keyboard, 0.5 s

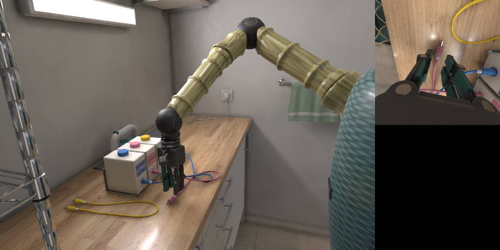R -71 445 765, 0 100 0, -84 0 54, 30. Base. Camera 502, -1 29 96, 100 5 0

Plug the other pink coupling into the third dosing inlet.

> f36 q1
